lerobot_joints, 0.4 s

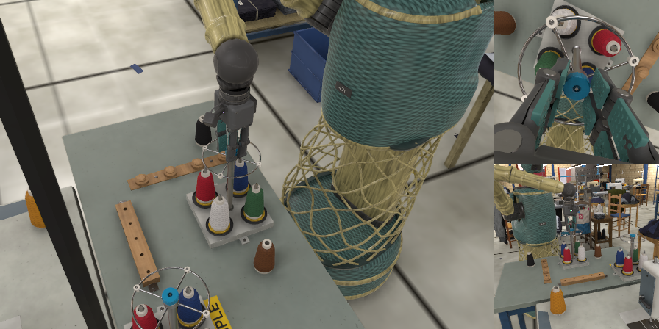R joints 129 20 63 105 -56 -72 76, 655 56 242, 0 0 -100, -11 -99 0, 27. Torso joints 532. Base. Camera 1147 662 980, -47 -52 -71, -78 62 6
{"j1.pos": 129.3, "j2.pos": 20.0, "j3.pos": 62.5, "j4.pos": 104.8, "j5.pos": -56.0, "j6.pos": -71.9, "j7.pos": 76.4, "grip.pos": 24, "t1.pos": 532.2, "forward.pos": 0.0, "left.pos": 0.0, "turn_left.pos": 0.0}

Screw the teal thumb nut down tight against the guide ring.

{"j1.pos": 136.5, "j2.pos": 15.8, "j3.pos": 53.7, "j4.pos": 104.8, "j5.pos": -47.9, "j6.pos": -65.3, "j7.pos": 121.2, "grip.pos": 0, "t1.pos": 531.6, "forward.pos": 0.0, "left.pos": 0.0, "turn_left.pos": 0.0}
